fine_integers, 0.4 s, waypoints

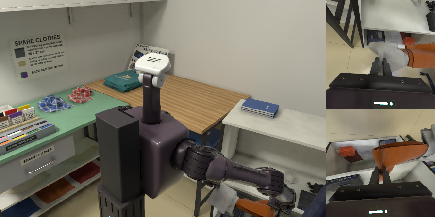R 635 -352 545, 45 35 -82, -34 92 20, 9. L 560 -34 545, 56 -12 -82, 9 -97 20, 10. Base. Camera -578 -680 1661, 64 63 -43, 71 -71 2
63504,-35207,54506,-3825,25583,3949,931,56024,-3361,54540,28362,2253,8583,1026,0,0,0

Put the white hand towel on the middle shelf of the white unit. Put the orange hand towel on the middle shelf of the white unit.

63605,-35174,54344,-3880,25598,3940,551,56175,-3324,54388,28395,2274,8554,522,5504,-134,33
